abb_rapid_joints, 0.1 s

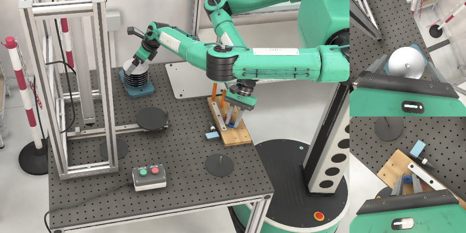R joints 68 9 -103 114 -141 66 54, 390 152 32, 24 44 -87, 88 -48 0, 25. L joints 86 1 -105 59 72 -53 -131, 777 -93 106, 47 -16 -87, -33 -94 0, 110. Torso joints 642. Base. Camera 651 1314 1231, -2 -70 -71, -100 -1 4
T_ROB_R: MoveAbsJ [67.6,8.9,-103.0,113.9,-141.2,65.8,53.7], vmax, fine, tool0;
T_ROB_R: g_MoveTo 25.2;
T_ROB_L: MoveAbsJ [86.4,0.6,-105.1,58.9,71.5,-53.3,-130.9], vmax, fine, tool0;
T_ROB_L: g_MoveTo 110.0;
Set_torso [642.1];
Set_base [0.0,0.0,0.0];

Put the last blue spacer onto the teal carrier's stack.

T_ROB_R: MoveAbsJ [67.8,8.9,-102.7,114.1,-140.9,66.0,53.7], vmax, fine, tool0;
T_ROB_R: g_MoveTo 22.1;
T_ROB_L: MoveAbsJ [86.5,0.7,-105.1,59.2,71.5,-53.4,-130.8], vmax, fine, tool0;
